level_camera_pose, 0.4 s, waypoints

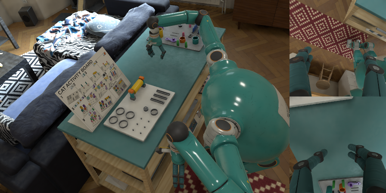R -66 991 1289, -1 100 0, -83 -1 57, 52, tips 0 -35 146, 12 34 146, -12 34 147. L 7 916 477, 0 100 0, 18 0 98, 126, tips 0 75 145, 12 -74 147, -12 -74 147. Base. Camera 1923, -11 72 69, 99 14 0
R484748572499600500417499557052t500500500i500500500m500500500 L502729369500600500518500598126t500500500i500500500m500500500 B500500500

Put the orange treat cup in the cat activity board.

R506748606499600500431499573052i500500501
